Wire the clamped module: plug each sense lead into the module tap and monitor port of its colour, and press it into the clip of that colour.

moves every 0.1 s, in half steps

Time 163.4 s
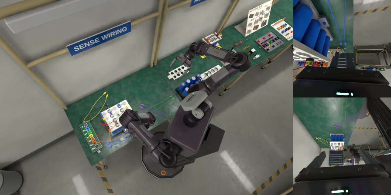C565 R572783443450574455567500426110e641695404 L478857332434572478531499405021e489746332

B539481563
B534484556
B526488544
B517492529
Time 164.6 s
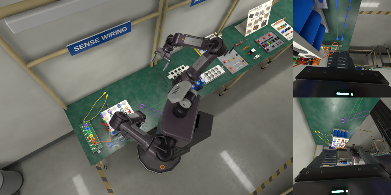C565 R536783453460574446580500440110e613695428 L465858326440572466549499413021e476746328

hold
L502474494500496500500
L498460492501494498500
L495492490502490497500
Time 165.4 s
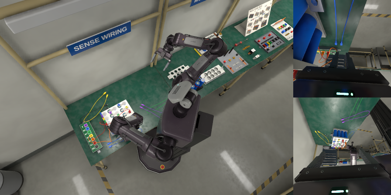C565 R536783453460574446580500440110e613695428 L463871324441572465551500414021e474756324

L459570471e485572445
L461550472e489544455
L471532482e493526470
L487516491
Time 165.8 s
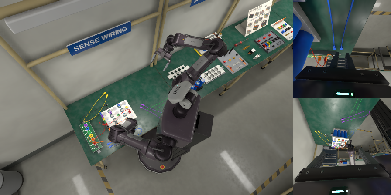C565 R536783452460574446580500440110e613695428 L455881319440572466550500413021e472767314

hold
hold
hold
L488514492500502500500e499510490
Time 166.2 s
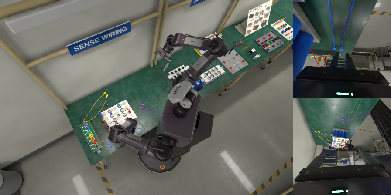C565 R537783453460574446580500440110e613695428 L455881319440572466549500413021e472767314

L474528488e500524478
L471532486e499526473
L474528488e500526471
L480524490e500524471
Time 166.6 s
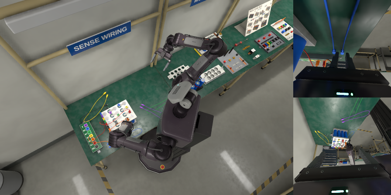C565 R536783452460574446580500440110e613695428 L449888317439572466549500413021e472773308

L485520490500502500479e500522474
L493512493e501514484
hold
L501500498
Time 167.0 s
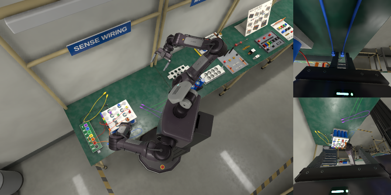C565 R536783453460574446580500440110e613695428 L447890316439572466548500412013e472776305

hold
hold
L506496499
L520480506e497502486
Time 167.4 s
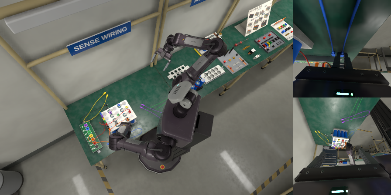C565 R536783453460574446580500440110e613695428 L448889316439572467548500412011e472776305

L536458514e496500483
L550444518
L557436523e500482529
L561434527e505450577
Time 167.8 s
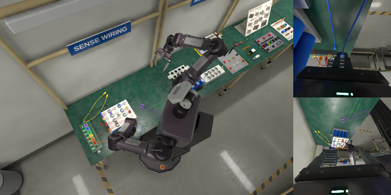C565 R536783452460574446580500440110e613695428 L459877321439572467548500412011e471773304

L561432527e514422607
L563420529502498501500e528406611
L558408528506496502500e531394592
L521396516524490504500e508376532
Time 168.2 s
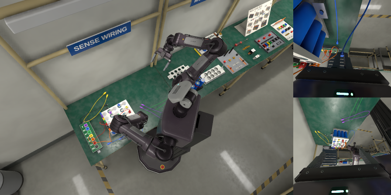C565 R536783453460574446580500440110e613695428 L470862328439573469548503413011e475754326

L479386503543484507500e484358466
L454380497554480504500e473352406
L453378496558476502500e478362364
L472374506556466494500
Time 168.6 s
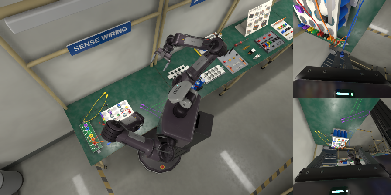C565 R536783452460574446580500440110e613695428 L463836328440579489560535428011e471723308

L499374516550458482500
L530384527541454469500
L553394532532452461500
L561398535528450454500
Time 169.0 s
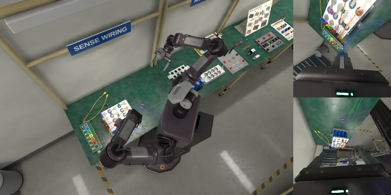C565 R537783452460574446580500440110e613695428 L470808335463593500589535471011e476706277

L564400537527450451500e529482426
L565400535527450451500e525492435
L567398536527450451500e520502444
L566396538525450450500
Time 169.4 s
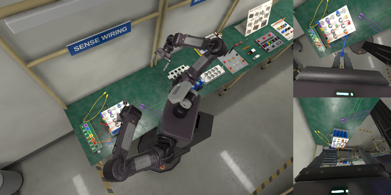C565 R536783453460574446580500440110e613695428 L484785343496599513599502511011e482704262

L567394541521450449500
L568392539511452445500
L569392537502454442500
L569392537492456438500
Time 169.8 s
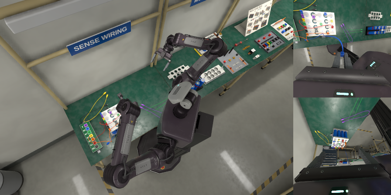C565 R536783452460574446580500440110e613695428 L496765351524594523586468540011e482706258

L567390536486458436500e484502532
L567390536484460437500
L565390535485460438500
L564388537485460438500
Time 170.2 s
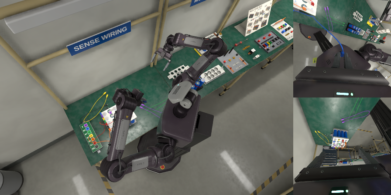C565 R536783453460574446580500440110e613695428 L512738360559576528543441569011e478709263

L562388537485460438500
L559392538487462439500
L548400540488464442500
L511430557490470453500
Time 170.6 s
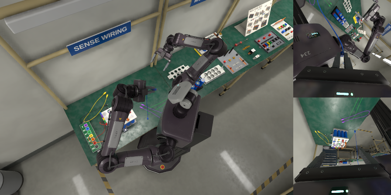C565 R536783452460574446580500440110e613695428 L523715369576550540497440580011e468725273

L471462579494476465500
L441488598496478473500
L425500609496478476500
L417504610497478479500
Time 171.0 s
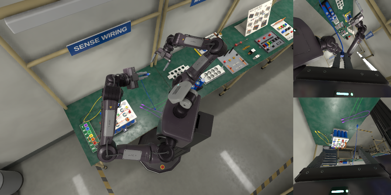C565 R536783453460574446580500440110e613695428 L509713391578536551472447580011e466728285

L418506609496478481500
L418506609496478481500
L417506610499478480500
L417504610499478480500
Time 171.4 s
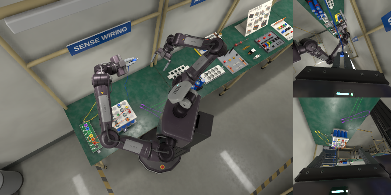C565 R536783453460574446580500440110e613695428 L490714415574526562453455576011e468726300

L417510606498480482500
L416528574496484488500
L417550537496490495500
L412574496496496502500
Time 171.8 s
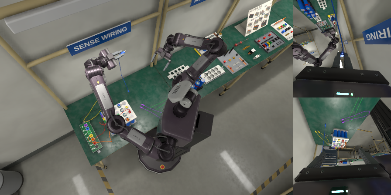C565 R536783453460574446580500440110e613695427 L472722430570523568443461572011e474724316

L419588474498500506500
L452578497510496499500
L487562532519490493500
L497550531513486492500
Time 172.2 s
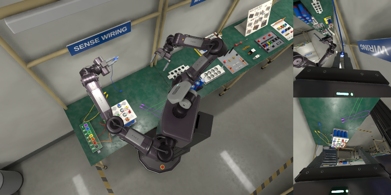C565 R536783452460574446580500440110e613695427 L462738432567516572439457566011e472732318

L483546504497482493500
L453556458478480498500
L426570423466482502500
L412576412465480503500
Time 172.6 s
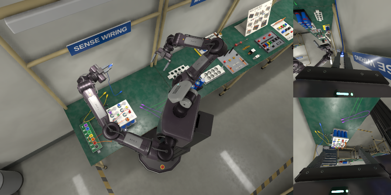C565 R536783452460574446580500440110e613695427 L449752422556529577429468563011e468737310

L411576416467478503500
L410576425473476504500
L404574431480472506500
L400570433488468507500
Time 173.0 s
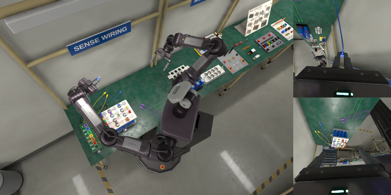C565 R536783453460574446580500440110e613695428 L428768407539544580418477553011e466737302

L396568435495464508500
L392566439502462511500
L389566443507460512500
L390564446508458513500
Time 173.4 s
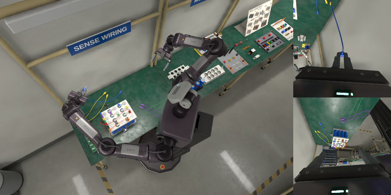C565 R536783452460574446580500440110e613695427 L404784394511545589409470527011e464746291

L398562448508462517500
L443558451494484532500
L492554457480506546500
L517554459470518557500
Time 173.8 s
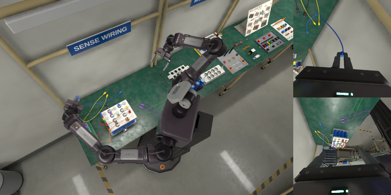C565 R536783453460574446580500440110e613695428 L393797384492551585418447524011e464753282

L519558455468520560500e502484453
L518560454467520562500e506480454
L516560453465520561500
L513560454465520561500
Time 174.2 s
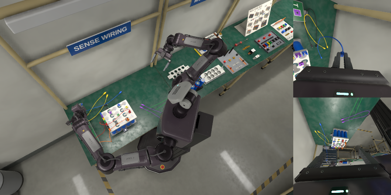C565 R536783452460574446580500440110e613695428 L397810375476565572455427551011e465749271

L513558454465522558500
L516558453460524555500
L514552457460524548500
L510532470474516529500
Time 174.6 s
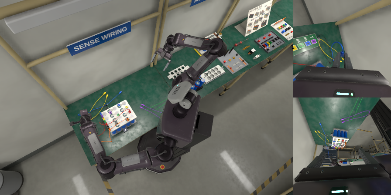C565 R536783453460574446580500440110e613695428 L400822366462571559493435575011e466747266

L505510489
hold
L501500498500500500500
L501498498
